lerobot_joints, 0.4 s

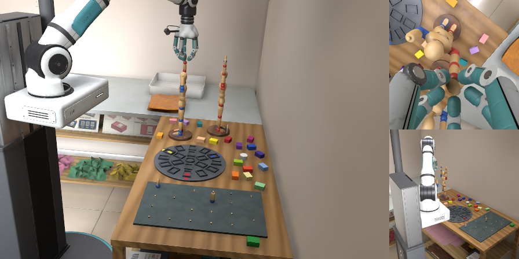R joints -64 41 65 -1 75 -17, 358 594 380, 2 -1 -100, 16 99 -1, 26, tips 0 -21 146, 20 -6 147, 13 17 147, -12 17 146, -19 -6 146. Torso joints 723. Base. Camera 810 -1036 790, -21 89 -41, 96 26 6
{"j1.pos": -63.7, "j2.pos": 40.7, "j3.pos": 64.5, "j4.pos": -1.1, "j5.pos": 74.6, "j6.pos": -16.7, "grip.pos": 17, "thumb_x.pos": 0.0, "thumb_y.pos": -21.2, "thumb_z.pos": 146.5, "index_x.pos": 19.8, "index_y.pos": -6.1, "index_z.pos": 146.7, "middle_x.pos": 12.7, "middle_y.pos": 17.2, "middle_z.pos": 146.7, "ring_x.pos": -12.1, "ring_y.pos": 16.6, "ring_z.pos": 146.4, "little_x.pos": -19.4, "little_y.pos": -6.3, "little_z.pos": 146.2, "t1.pos": 723.2, "forward.pos": 0.0, "left.pos": 0.0, "turn_left.pos": 0.0}

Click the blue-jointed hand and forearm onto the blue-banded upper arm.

{"j1.pos": -62.6, "j2.pos": 36.4, "j3.pos": 66.5, "j4.pos": -1.1, "j5.pos": 76.9, "j6.pos": -17.8, "grip.pos": 17, "thumb_x.pos": 0.0, "thumb_y.pos": -21.3, "thumb_z.pos": 146.8, "index_x.pos": 19.7, "index_y.pos": -6.0, "index_z.pos": 146.6, "middle_x.pos": 12.2, "middle_y.pos": 17.2, "middle_z.pos": 146.8, "ring_x.pos": -12.1, "ring_y.pos": 17.2, "ring_z.pos": 145.8, "little_x.pos": -19.1, "little_y.pos": -6.1, "little_z.pos": 145.8, "t1.pos": 723.2, "forward.pos": 0.1, "left.pos": 0.1, "turn_left.pos": 0.0}
